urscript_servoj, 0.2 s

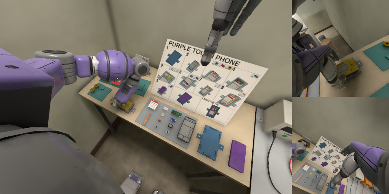R joints 126 19 -78 121 -98 103 -80, 354 32 458, 0 0 -100, 100 0 0, 96, tips 15 -12 123, 21 106 124, 4 106 125, -13 107 122. L joints 61 47 -76 83 77 -106 -140, 328 320 40, 1 21 -98, 100 -1 1, 36, tips 15 -11 113, 15 -82 114, 6 -44 71, -10 -40 64. Torso joints 517. Base. Head 30 56. Camera 91 35 600, 48 28 -83, 50 -87 0
servoj([2.1962, 0.3251, -1.3596, 2.1062, -1.7054, 1.8010, -1.4013]) # right
rq_move(0) # right
set_thumb([0.015, -0.012, 0.123]) # right
set_index([0.021, 0.106, 0.124]) # right
set_middle([0.004, 0.106, 0.125]) # right
set_ring([-0.013, 0.107, 0.122]) # right
servoj([1.0639, 0.8243, -1.3249, 1.4494, 1.3415, -1.8426, -2.4456]) # left
rq_move(158) # left
set_thumb([0.015, -0.011, 0.113]) # left
set_index([0.015, -0.082, 0.114]) # left
set_middle([0.006, -0.044, 0.071]) # left
set_ring([-0.010, -0.040, 0.064]) # left
set_torso([0.517])
set_base([0.000, 0.000, 0.0000])
set_head([0.5222, 0.9815])

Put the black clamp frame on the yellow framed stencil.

servoj([2.1992, 0.3246, -1.3574, 2.1063, -1.7036, 1.8030, -1.4008]) # right
servoj([1.1284, 0.8596, -1.3753, 1.5080, 1.3980, -1.8503, -2.4117]) # left
rq_move(157) # left
set_middle([0.006, -0.044, 0.074]) # left
set_ring([-0.010, -0.040, 0.065]) # left
set_head([0.5221, 0.9798])
